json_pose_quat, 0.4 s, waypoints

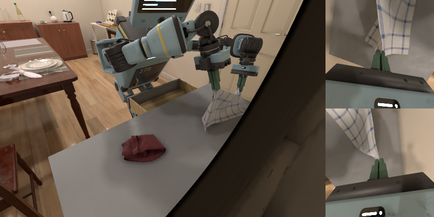R 685 -128 1001, 35 12 -93, 94 -3 35, 2. L 675 142 895, 18 -24 -95, -98 -11 -15, 2. Base. Camera 930 -599 1253, -61 54 -58, 65 76 2
{"right": {"position": [0.685, -0.128, 1.001], "rotation": [0.081, 0.699, 0.691, 0.168], "gripper": 0.002}, "left": {"position": [0.675, 0.142, 0.895], "rotation": [0.031, 0.729, -0.667, 0.150], "gripper": 0.002}, "base": [0.000, 0.000, 0.000]}

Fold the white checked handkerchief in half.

{"right": {"gripper": 0.000}, "left": {"position": [0.681, 0.164, 0.968], "rotation": [-0.042, 0.714, -0.679, 0.164], "gripper": 0.000}}
